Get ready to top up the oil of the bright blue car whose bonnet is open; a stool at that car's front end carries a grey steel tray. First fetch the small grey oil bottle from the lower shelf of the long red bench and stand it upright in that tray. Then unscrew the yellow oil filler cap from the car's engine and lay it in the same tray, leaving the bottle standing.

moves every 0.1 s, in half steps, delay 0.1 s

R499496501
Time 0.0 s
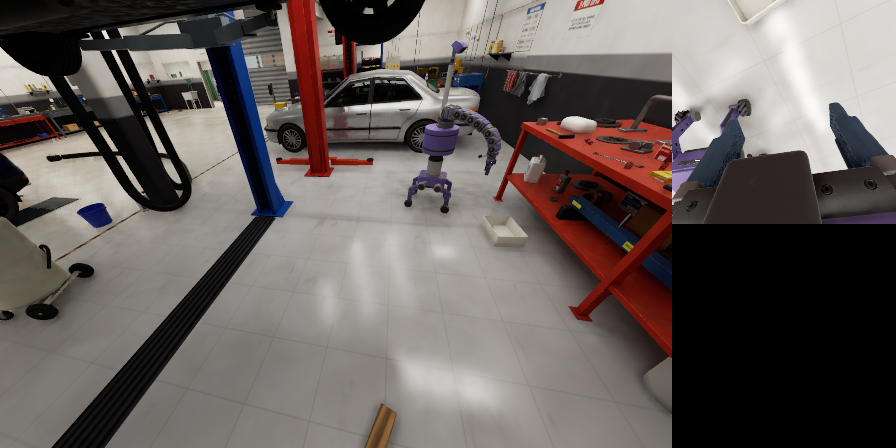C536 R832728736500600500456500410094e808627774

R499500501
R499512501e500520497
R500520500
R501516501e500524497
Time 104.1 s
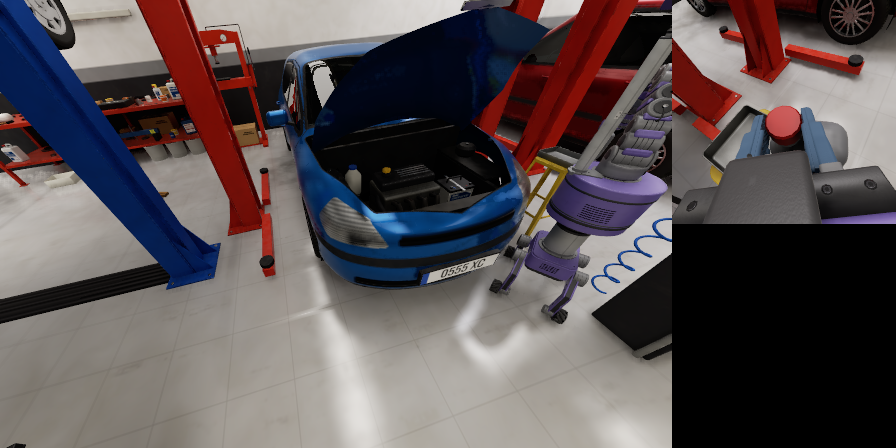C541 R951666646553546571580500440037e902585575

hold
hold
hold
hold
R492492515501498498500
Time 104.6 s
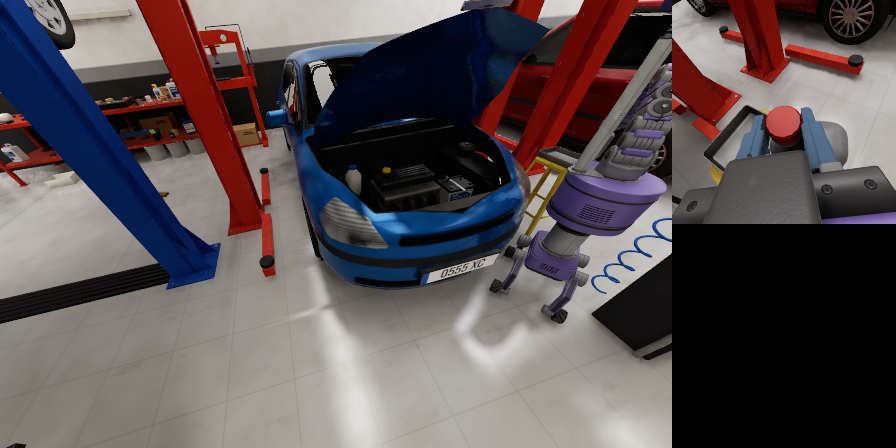C541 R951666646553546571580500440037e902585575

R484492536501496498500
R477492557499494498500
R474490566499492498500
R469488578501490498500
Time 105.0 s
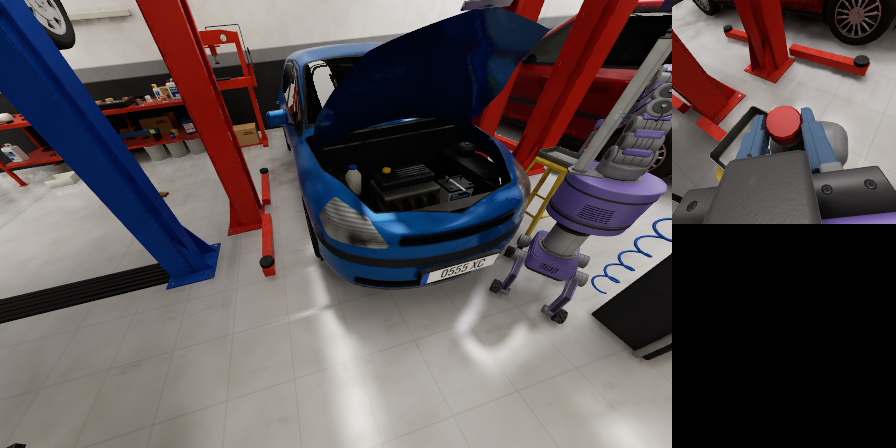C541 R947667656550546573582500443037e898587582

R465492584501490498500
R466490588501490498500
R465492586499490498500
R466490588501490498500
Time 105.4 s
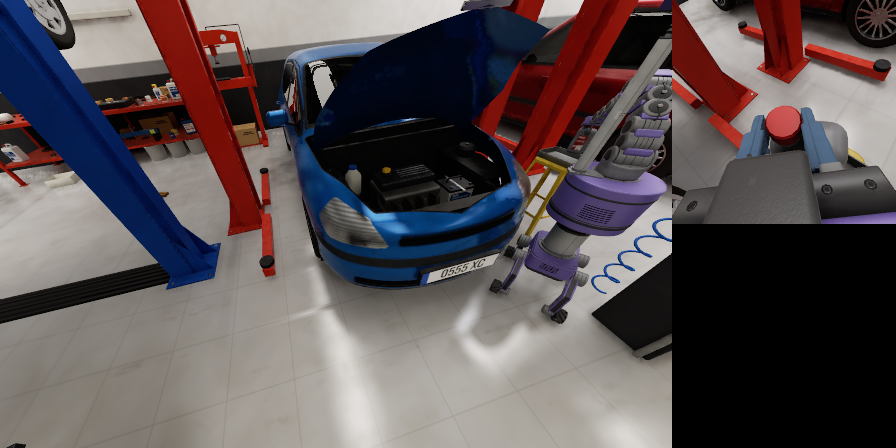C541 R941667673545546576586501449037e894591591

R466504581501492498500
R476522559501494498500
R486542531499496498500
R494550508
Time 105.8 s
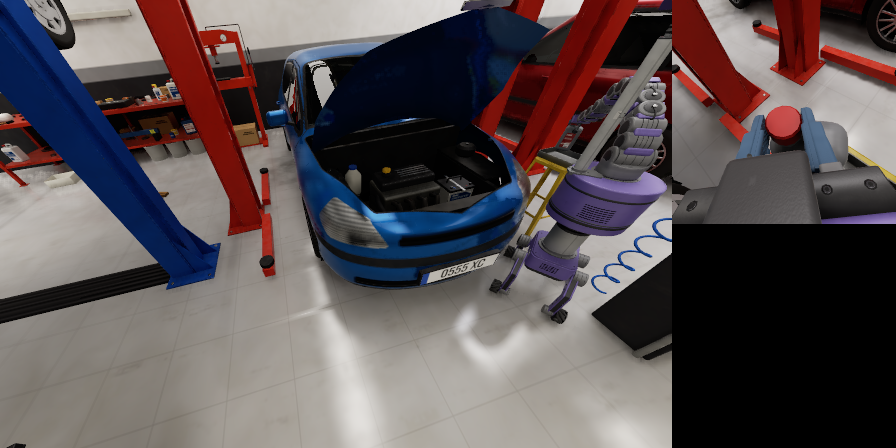C541 R934670691541545579589501454037e890598601

R498542499
R500528492
R502516493
hold
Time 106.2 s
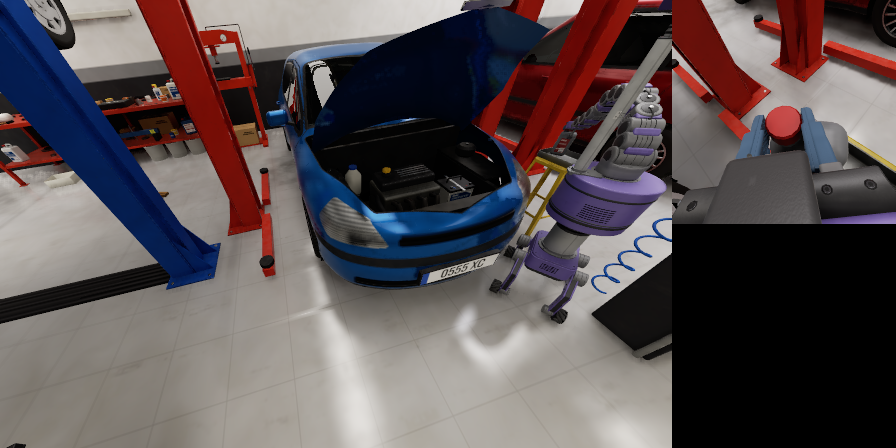C541 R933681693540546579589500455037e891608605

R501494496
hold
hold
hold
hold
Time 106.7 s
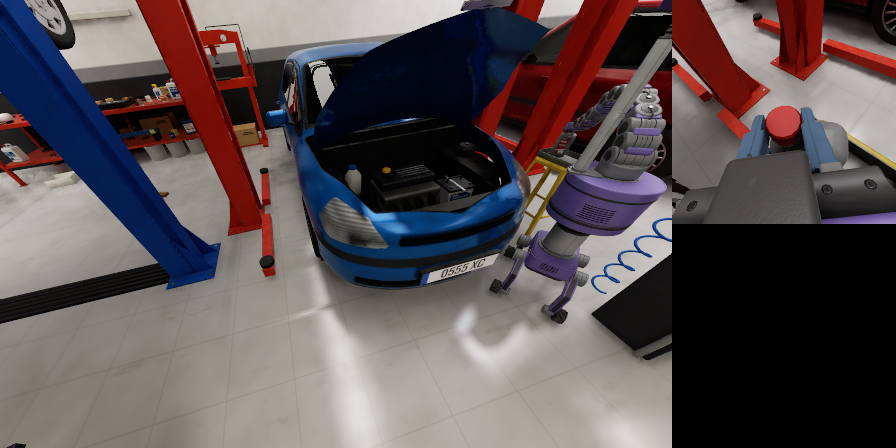C541 R933682692540546579589500455037e891608605

R499488496
hold
R501488496
hold
hold
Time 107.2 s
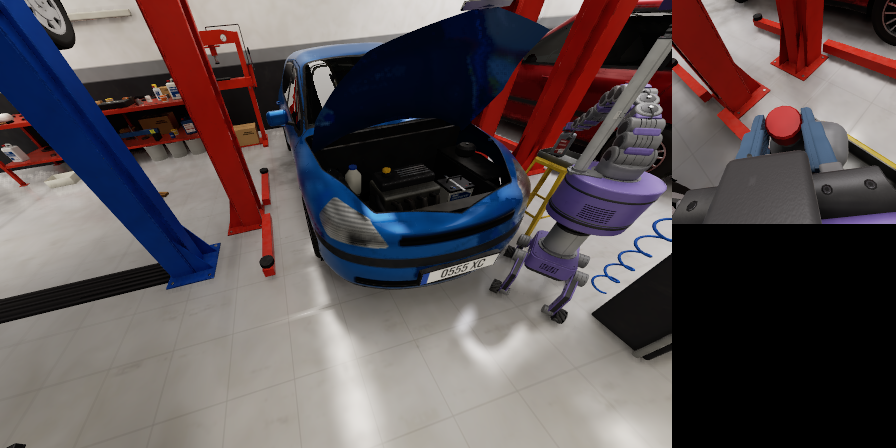C541 R933682692540546579589500455037e891608605

R499492496
R499496496
R499498496
R501500496
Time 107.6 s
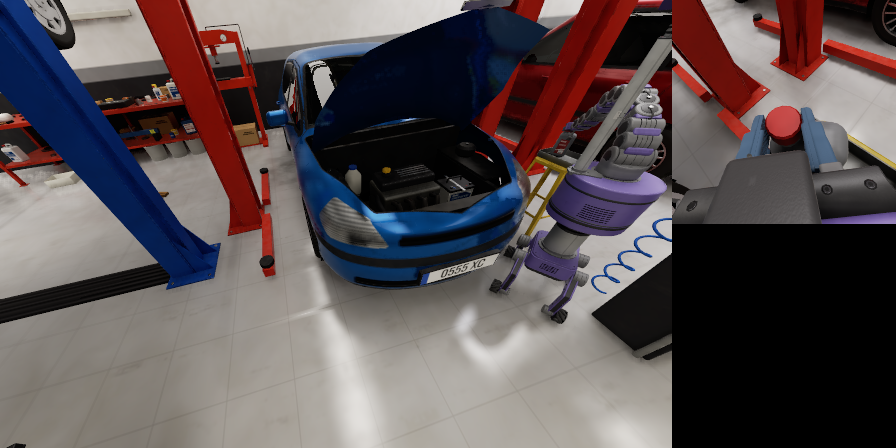C541 R933682692540546579589500455037e891608605

R501500496
R499502496
R499502496
R499500496
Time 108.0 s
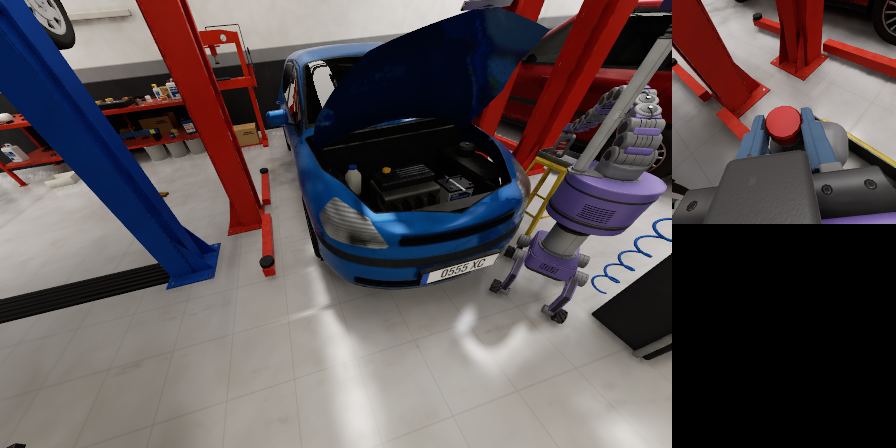C541 R933684693540546579589500455037e891610606

R501504496
R501492496
hold
hold
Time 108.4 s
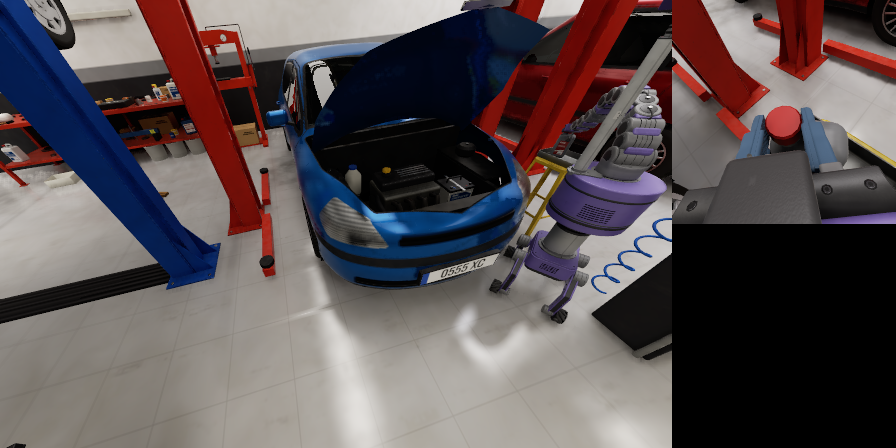C541 R933684692540546579589500455037e891610606

hold
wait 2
R501496498500500500539
hold
hold
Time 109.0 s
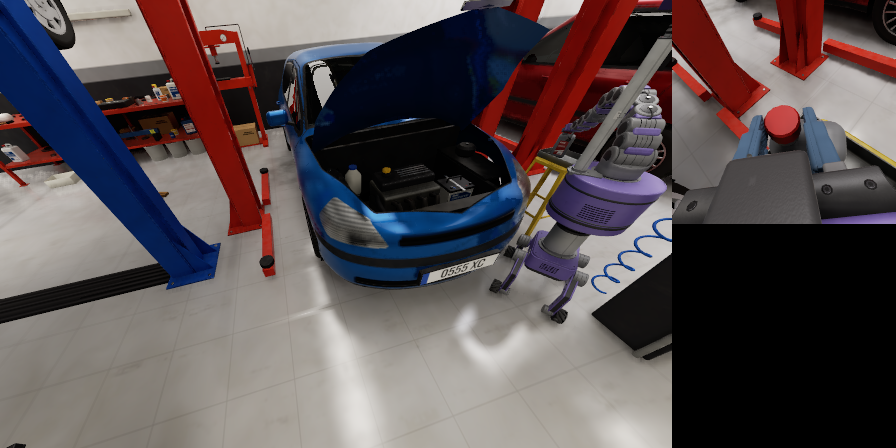C541 R934684693540546579589500455045e891610606

hold
hold
hold
hold
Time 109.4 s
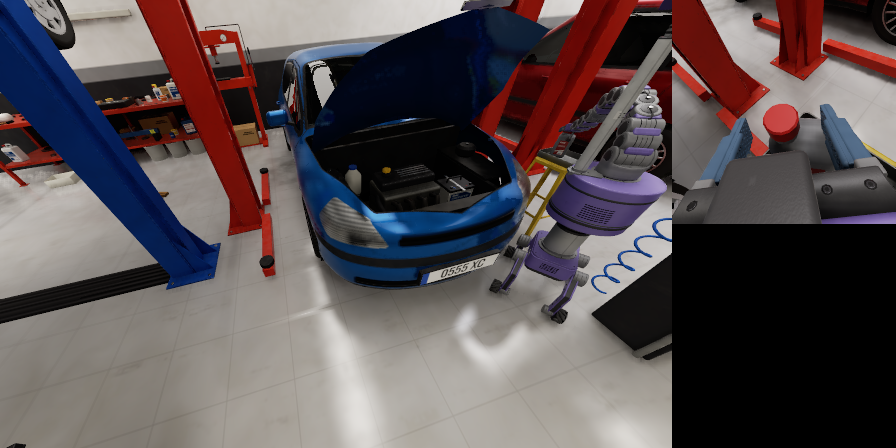C541 R934684692540546579589500455076e891610606

hold
R497490490
R489478476
R482464461
R479456450
